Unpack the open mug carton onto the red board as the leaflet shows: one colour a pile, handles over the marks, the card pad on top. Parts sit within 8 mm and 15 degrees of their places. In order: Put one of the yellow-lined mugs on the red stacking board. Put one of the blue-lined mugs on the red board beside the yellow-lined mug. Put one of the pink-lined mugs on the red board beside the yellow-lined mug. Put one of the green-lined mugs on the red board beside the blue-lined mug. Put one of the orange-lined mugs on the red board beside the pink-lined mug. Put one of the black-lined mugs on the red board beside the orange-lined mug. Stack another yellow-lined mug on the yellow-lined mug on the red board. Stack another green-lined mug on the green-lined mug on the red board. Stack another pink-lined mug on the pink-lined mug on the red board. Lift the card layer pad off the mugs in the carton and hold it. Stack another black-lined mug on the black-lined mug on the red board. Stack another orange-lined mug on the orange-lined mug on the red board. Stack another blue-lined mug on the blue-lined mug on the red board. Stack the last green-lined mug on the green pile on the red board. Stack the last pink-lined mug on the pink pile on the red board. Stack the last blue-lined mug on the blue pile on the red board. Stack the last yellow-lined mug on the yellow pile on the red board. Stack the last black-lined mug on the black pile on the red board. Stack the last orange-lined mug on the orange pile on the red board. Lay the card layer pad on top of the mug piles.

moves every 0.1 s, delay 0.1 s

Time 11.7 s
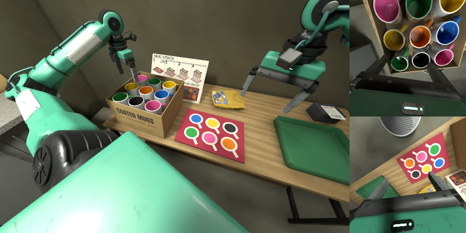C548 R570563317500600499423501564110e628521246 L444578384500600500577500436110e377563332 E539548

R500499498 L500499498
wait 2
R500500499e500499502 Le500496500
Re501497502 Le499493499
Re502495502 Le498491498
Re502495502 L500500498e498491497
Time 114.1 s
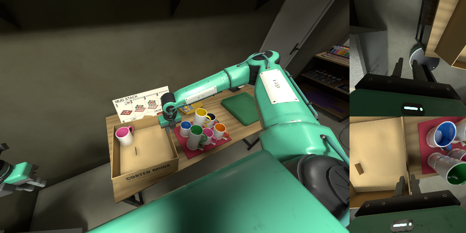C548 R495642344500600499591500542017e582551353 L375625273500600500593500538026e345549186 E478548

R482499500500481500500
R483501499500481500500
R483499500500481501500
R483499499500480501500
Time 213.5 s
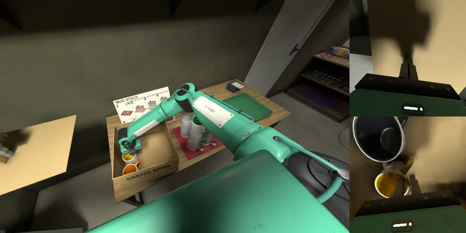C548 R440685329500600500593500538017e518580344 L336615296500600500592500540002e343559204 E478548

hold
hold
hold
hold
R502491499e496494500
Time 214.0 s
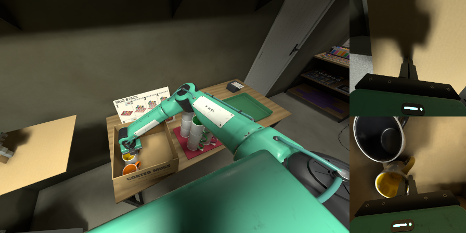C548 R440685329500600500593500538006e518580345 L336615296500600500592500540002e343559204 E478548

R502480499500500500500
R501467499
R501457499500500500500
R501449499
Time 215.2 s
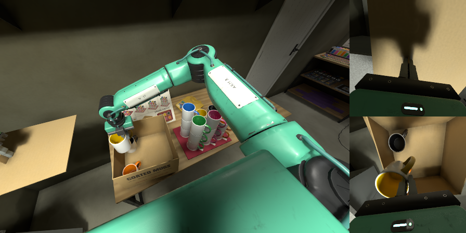C548 R441632329500600500594500534006e526547350 L336615296501600500592500540002e343559204 E478548

R533465515500517501500e536478506
R541471519500518501500e542481506
R545475520499519500500e545485505
R546478521499519500500e547487503
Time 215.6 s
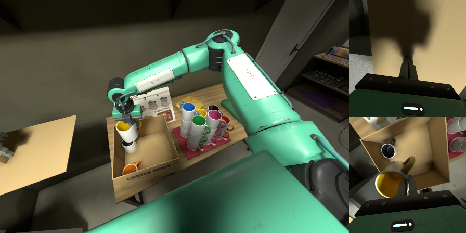C548 R455618336500600500599500511006e540537352 L336615296500600500592500540002e343559204 E478548

R546480521500519500500e546487500
R547482521500519500500
R548483521500519500500
R548486522500519500500
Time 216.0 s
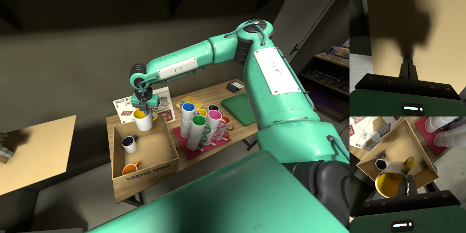C548 R471611344500600500599500486006e561531352 L336615296500600500592500540002e343559203 E478548

R548488523500519500500
R549490523500519500500
R549492523500519500500e545498488
R549494523500519500500
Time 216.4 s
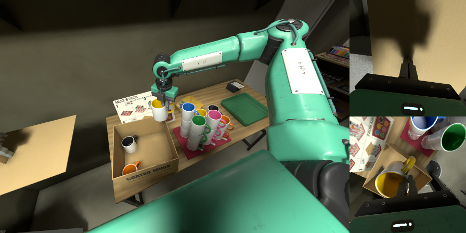C548 R494606354500600499590500456006e582530349 L336615296500600500592500540002e343559203 E478548

R549496523501518500500
R550498522501518500500
R550499522500519500500
R549498523500519500500e535507483
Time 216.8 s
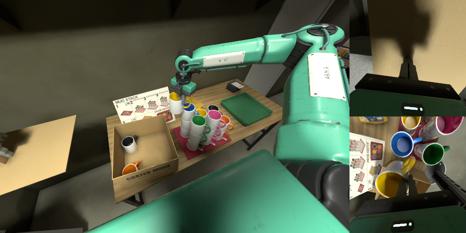C548 R514605364500600500574500433006e601532342 L336615296500600500592500540002e343559203 E478548

R549498523501519500500e532505482
R549498522501519500500
R548498522500518500500
R545498521500517500500
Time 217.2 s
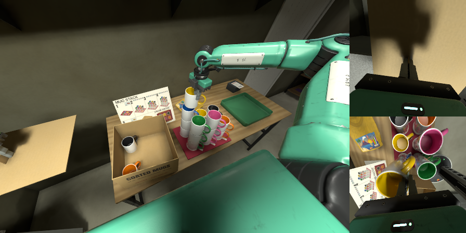C548 R532605373500600500555500417006e616535334 L336615296500600500592500540002e343559203 E478548

R541498518501516500500
R532498514501512500500
R522498509500508500500
R511498504500504500500
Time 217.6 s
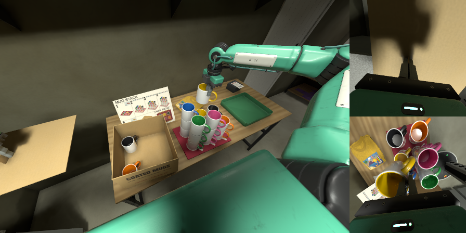C548 R550605382500600499534499406006e624539328 L336615296500600500592500540002e342559203 E478548

hold
hold
R500498499501500500500
R500500499
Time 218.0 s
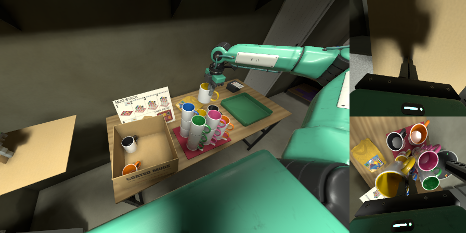C548 R552605383500600499532499405006e626540327 L336615296500600500592500540002e343559204 E478548

R501509498e499499501
R502520498501499501500e499504502
R502532498e499508503
R501541498501499500500e496511506
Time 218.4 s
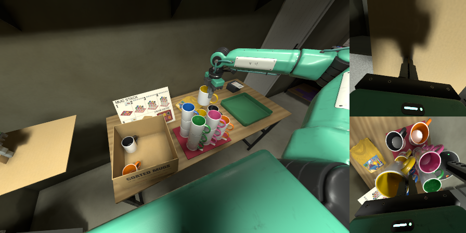C548 R552610383500600500532500405006e626541327 L336615296500600500592500540002e343559204 E478548

R501543498501499500500e495511507
R501539498501499500500e493509508
R501529498
R500519499
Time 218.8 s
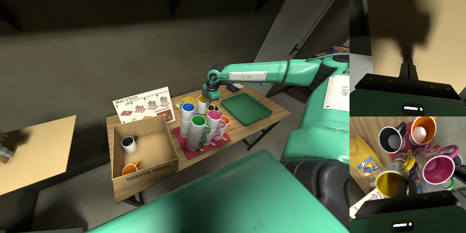C548 R552630382500600500534500406006e624545329 L336615296500600500592500540002e342559203 E478548

R500511499
R500508499500499500511
R501504499
R501501499
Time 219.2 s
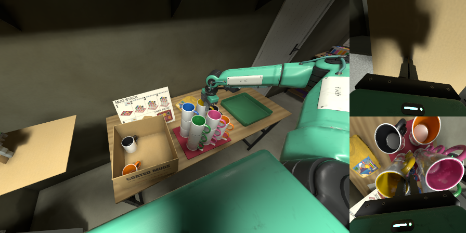C548 R552635382500600500534500406017e623547331 L336615296500600500592500540002e342559204 E478548

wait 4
R500499499
hold
R500499498
hold
hold
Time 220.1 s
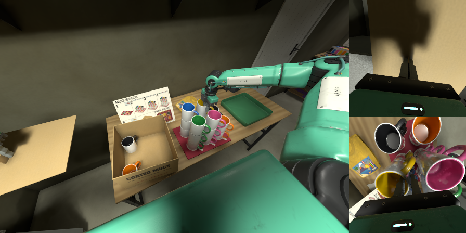C548 R552635382500600500534500406017e623547331 L336615296500600500592500540002e343559204 E478548

hold
R500488499
R500477499
R499471498500497500500
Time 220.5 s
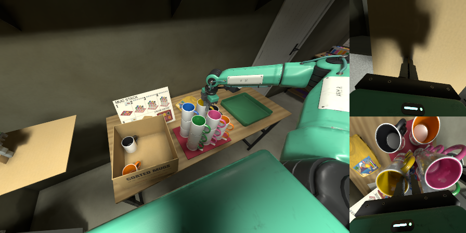C548 R552632382500600501534501406017e623547331 L336615296500600500592500540002e343559203 E478548

R496472497500492500500
R489478495500487500500
R482485494500483500500
R478491494500481500500e485491511
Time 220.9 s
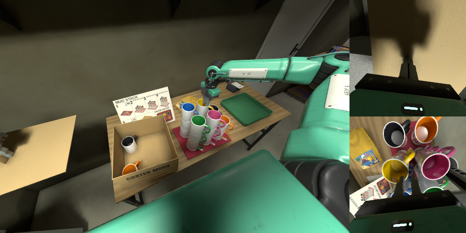C548 R548622381500600501547501412017e624544330 L336615297500600500592500540002e342559204 E478548

R477494493500480500500
R478496492500480500500
R478497491500480500500
R477498492500480500500
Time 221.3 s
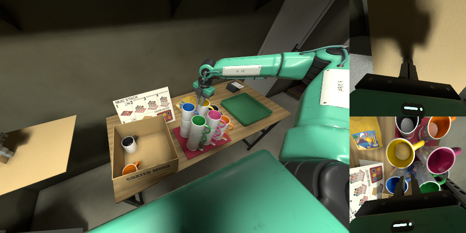C548 R540620379500600500568500427017e619542334 L336615296500600500592500540002e343559204 E478548

R477499492500480500500
R477499493500480500500
R477500493500480500500
R477500492500481500500e480496511
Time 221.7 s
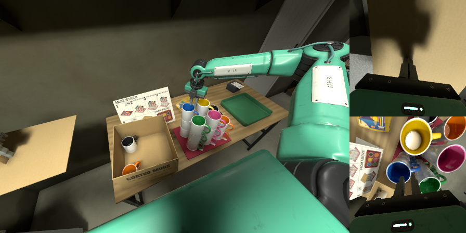C548 R528620375500600500588500453017e612541338 L336615296500600500592500540002e343559204 E478548

R477499492500480500500e481494510
R477498492500480500500
R478499492500480500500
R478500492500481501500
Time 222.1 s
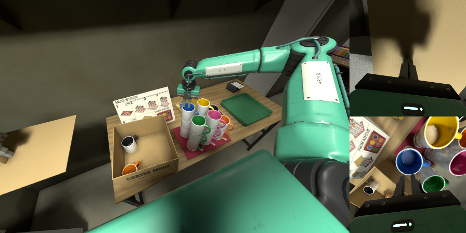C548 R518620372500600500598500481017e604539343 L336615296500600500592500540002e343559204 E478548

R478499493500481501500
R478499493500480500500
R477499492500480500500
R477500492500480500500
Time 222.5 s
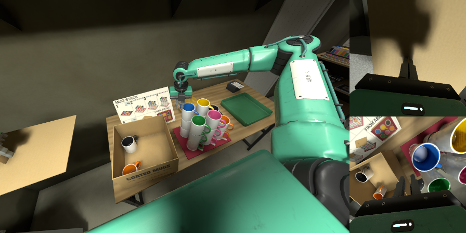C548 R508620370500600500599500510017e596539346 L336615296500600500592500540002e343559204 E478548

R478500492500480500500
R478500493501480501500e477499507
R478500493501481501500
R478500492500481500500
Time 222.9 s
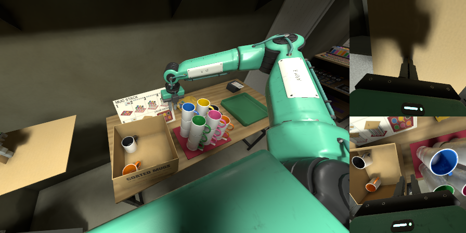C548 R498620367500600500592500539017e587538349 L336615296500600500592500540002e343559203 E478548

R478501492500480500500
R478503493500480500500
R478503493500481500500
R478504492500480500500
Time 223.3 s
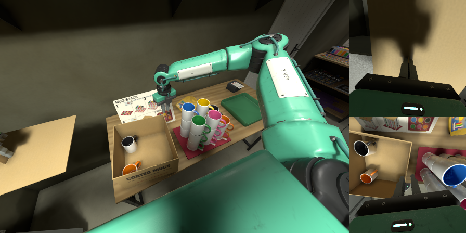C548 R488621364500600500577500564017e578539352 L336615296500600500592500540002e343559204 E478548

R479504492500480501500
R479505493500480501500
R479505493500480500500
R478506493500481500500e474505503
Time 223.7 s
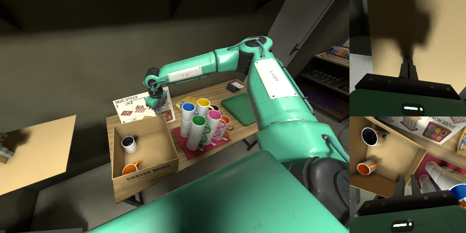C548 R479623361500600499555500584017e569541354 L336615296500600500592500540002e343559204 E478548

R479506493501481501500e475504502
R480507493501480501500
R480508493500480500500
R479508493500480500500
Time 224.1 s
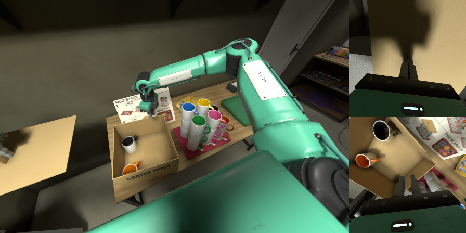C548 R470626359500600500532500595017e560543355 L336615296500600500592500540002e343559204 E478548

R479508493500480500500
R480509493500481501500
R481510493500481501500
R481510493500480500500
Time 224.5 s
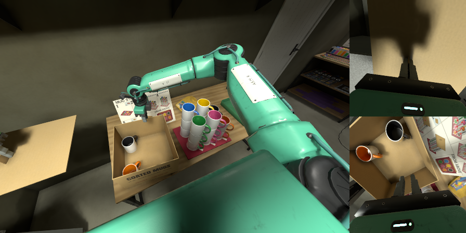C548 R460631356500600499500501600017e550547355 L336615296500600500592500540002e343559204 E478548

R481510493500480500500
R480510494501480501500
R480511494501481501500
R481511493500481500500
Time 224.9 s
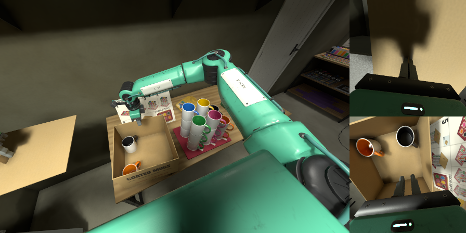C548 R451636354500600500470500595017e541552354 L336615296500600500592500540002e343559204 E478548

R481510493500480500500
R481511493500480500500
R482512494500480501500
R483514494500481501500
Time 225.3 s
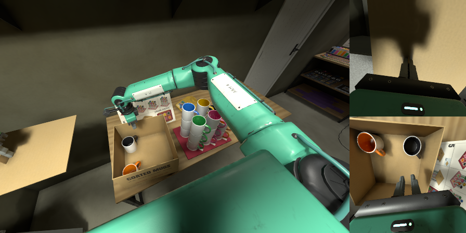C548 R442641351501600499444501583017e532556352 L336615296500600500592500540002e343559204 E478548

R485516495501481500500
R487517495501480500500
R490520496500480500500
R492521497500480501500
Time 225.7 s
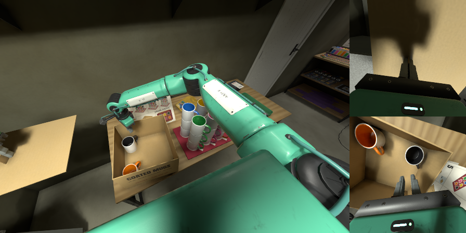C548 R435648349501600500422501563017e524562350 L336615296500600500592500540002e343559204 E478548

R495522497500480501500
R497522499501481500500
R500523499501481500500
R500523499500480501500
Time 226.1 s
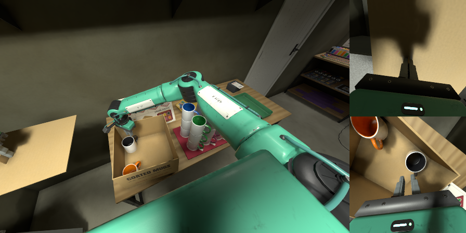C548 R433658349501600500407501538017e520568347 L336615296500600500592500540002e343559204 E478548

R501524499500480501500
R502522499500482500500
R502519499500485500500
R501510500501491500500
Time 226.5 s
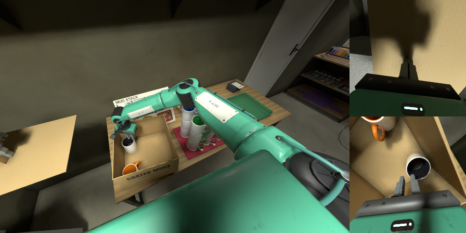C548 R433668348501600500401501511017e518575346 L336615296500600500592500540002e343559204 E478548

hold
hold
hold
hold
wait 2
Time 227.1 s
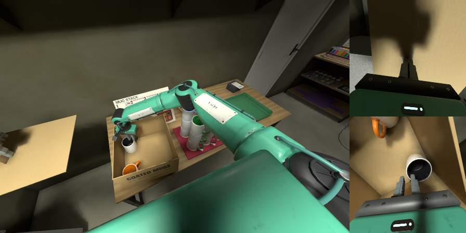C548 R433670348501600500400501506017e518577345 L336615296500600500592500540002e343559204 E478548

R502499500
hold
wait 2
R502509498499499501500
R502519497e495512495
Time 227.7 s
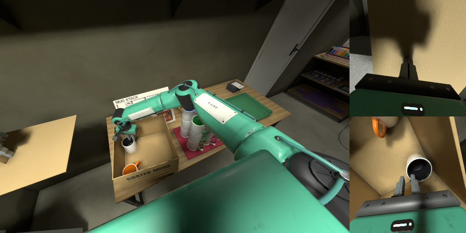C548 R433670349501600500400501506017e518577345 L336615296500600500592500540002e343559204 E478548

R502526497
R501526498
R501522499
R502515499
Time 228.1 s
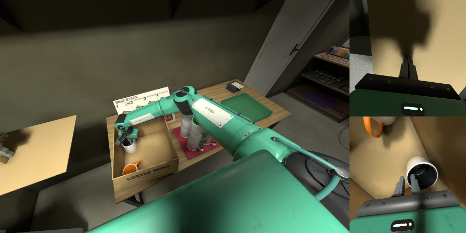C548 R433681348500600499400500505017e516582343 L336615296500600500592500540002e343559204 E478548

R502507499
hold
hold
R501499499500500501483
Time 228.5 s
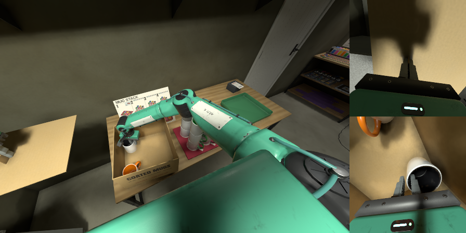C548 R433685348500600499400500505017e516585342 L336615296500600500592500540002e343559204 E478548

hold
hold
hold
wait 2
R501490500501500500500
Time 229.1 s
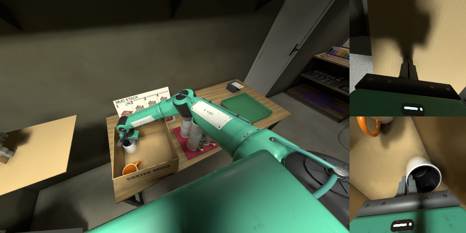C548 R433684348500600499400500505006e516585342 L336615296500600500592500540002e343559204 E478548

R501478500
R501463500
R502453499
R502446499
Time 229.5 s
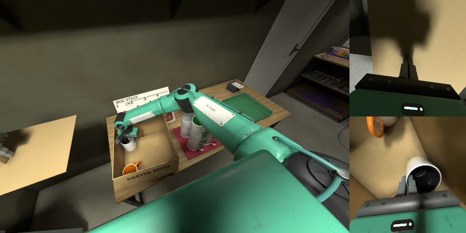C548 R433674348500600500400500505006e517580344 L336615296500600500592500540002e344559203 E478548

R501443499500500500500
R501441500
R501441499
R501442499
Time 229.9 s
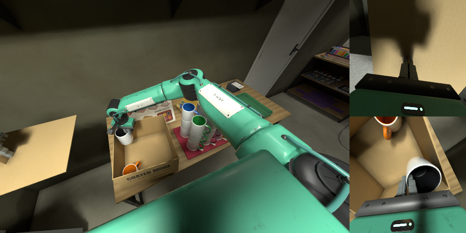C548 R433651348500600500400500505006e521566348 L336615296500600500592500540002e343559203 E478548

R503444500e504468502
R508450501500504501500
R516457504500509501500
R531465509500514500500
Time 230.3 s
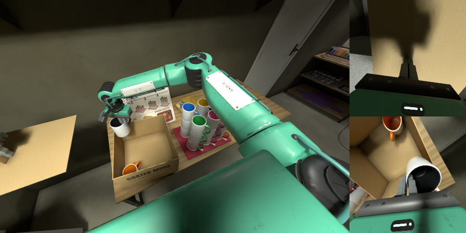C548 R435630348500600500400500509006e525553350 L336615296501600500592500540002e344559204 E478548

R543470513500516500500
R551477516500517500500
R553481516500517501500
R554484516500517501500e549489504
